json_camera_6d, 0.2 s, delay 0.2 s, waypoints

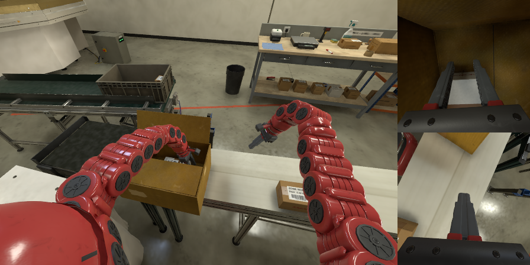R 259 67 788, -36 57 74, -14 -82 56, 0. L -32 194 906, 31 68 66, -23 73 -64, 36. Camera 844, 0 -71 -71
{"right": {"position": [0.259, 0.067, 0.788], "rotation": [-0.920, -0.096, -0.380, -0.144, -0.819, 0.556], "gripper": 0.000}, "left": {"position": [-0.032, 0.194, 0.906], "rotation": [0.922, -0.044, -0.386, -0.233, 0.732, -0.640], "gripper": 0.036}}

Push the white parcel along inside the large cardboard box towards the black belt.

{"right": {"position": [0.364, 0.110, 0.785], "rotation": [-0.917, -0.090, -0.389, -0.154, -0.819, 0.553], "gripper": 0.000}, "left": {"position": [-0.045, 0.217, 0.934], "rotation": [0.907, 0.009, -0.421, -0.295, 0.728, -0.619], "gripper": 0.036}}
